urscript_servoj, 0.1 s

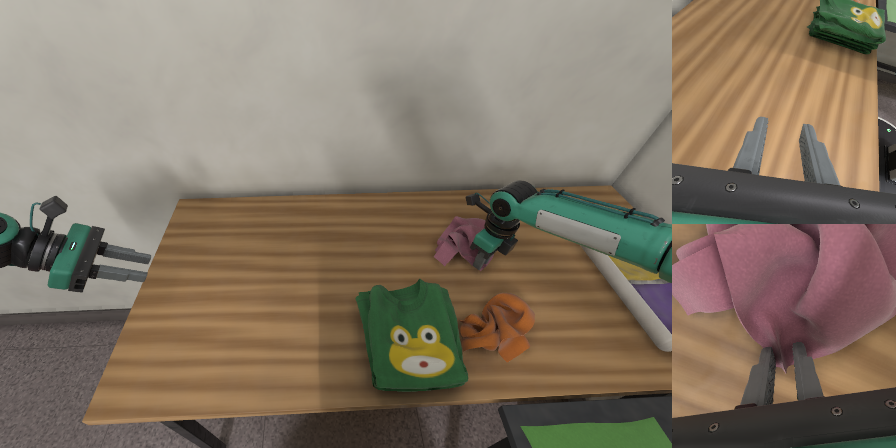R joints 66 54 -87 82 78 -72 -6, 617 -403 774, -1 0 -100, 58 -81 0, 18. L joints 77 80 -96 104 142 -51 -85, 514 345 942, 14 -81 -57, -98 -18 1, 32. Torso joints 641. Base. Head -3 46. Camera 135 -3 1433, 69 -4 -72, -5 -100 0
servoj([1.1559, 0.9405, -1.5165, 1.4335, 1.3645, -1.2619, -0.1010]) # right
rq_move(213) # right
servoj([1.3434, 1.4032, -1.6795, 1.8140, 2.4807, -0.8983, -1.4889]) # left
rq_move(181) # left
set_torso([0.641])
set_base([0.000, 0.000, 0.0000])
set_head([-0.0516, 0.8004])

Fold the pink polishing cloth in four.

servoj([1.1540, 0.9396, -1.5174, 1.4303, 1.3644, -1.2601, -0.1029]) # right
rq_move(227) # right
set_base([0.000, 0.000, 0.0002])
set_head([-0.0531, 0.8001])
